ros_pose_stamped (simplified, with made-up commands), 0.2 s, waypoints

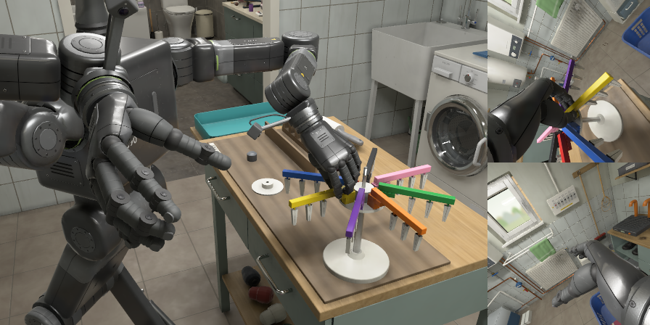R 421 -378 506, 91 4 -42, 8 -99 8, 96, tips 15 -12 123, 21 106 124, 4 106 125, -13 107 122, -28 104 102. L 443 124 224, 26 26 -93, -76 65 -3, 10, tips 16 -34 125, 22 -58 126, 4 -59 125, -13 -52 121, -28 -53 109. Base. Camera 617 -690 724, -38 80 -47, 91 41 -3
right_pose: {position: {x: 0.4207, y: -0.3782, z: 0.5065}, orientation: {x: 0.840, y: 0.055, z: 0.539, w: 0.010}}
right_gripper: {position: 0.0960}
right_thumb: {thumb_x: 0.0149, thumb_y: -0.0120, thumb_z: 0.1231}
right_index: {index_x: 0.0211, index_y: 0.1056, index_z: 0.1242}
right_middle: {middle_x: 0.0039, middle_y: 0.1063, middle_z: 0.1253}
right_ring: {ring_x: -0.0125, ring_y: 0.1067, ring_z: 0.1216}
right_little: {little_x: -0.0282, little_y: 0.1044, little_z: 0.1022}
left_pose: {position: {x: 0.4428, y: 0.1238, z: 0.2242}, orientation: {x: -0.414, y: 0.891, z: 0.062, w: 0.175}}
left_gripper: {position: 0.0096}
left_thumb: {thumb_x: 0.0157, thumb_y: -0.0337, thumb_z: 0.1248}
left_index: {index_x: 0.0218, index_y: -0.0577, index_z: 0.1264}
left_middle: {middle_x: 0.0043, middle_y: -0.0588, middle_z: 0.1254}
left_ring: {ring_x: -0.0127, ring_y: -0.0518, ring_z: 0.1211}
left_little: {little_x: -0.0280, little_y: -0.0531, little_z: 0.1094}
base: {forward: 0.0000, left: 0.0000, turn_left: 0.000}

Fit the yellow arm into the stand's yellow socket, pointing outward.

right_pose: {position: {x: 0.4211, y: -0.3779, z: 0.5064}, orientation: {x: 0.841, y: 0.055, z: 0.539, w: 0.010}}
left_pose: {position: {x: 0.4433, y: 0.1242, z: 0.2241}, orientation: {x: -0.414, y: 0.891, z: 0.062, w: 0.175}}
left_gripper: {position: 0.0120}
left_thumb: {thumb_x: 0.0157, thumb_y: -0.0328, thumb_z: 0.1248}
left_index: {index_x: 0.0218, index_y: -0.0603, index_z: 0.1263}
left_middle: {middle_x: 0.0043, middle_y: -0.0614, middle_z: 0.1254}
left_ring: {ring_x: -0.0127, ring_y: -0.0544, ring_z: 0.1211}
left_little: {little_x: -0.0280, little_y: -0.0557, little_z: 0.1094}
